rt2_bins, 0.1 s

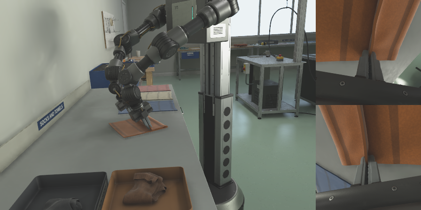R 447 -104 847, -42 10 -90, 90 -9 -42, 3. L 475 110 847, -42 -1 -91, -90 8 42, 3. Base. Camera 1126 1220 1321, -52 -81 -27, -83 55 -5

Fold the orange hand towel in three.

0 128 128 128 128 128 128 255 128 128 128 128 129 128 254 128 128 128
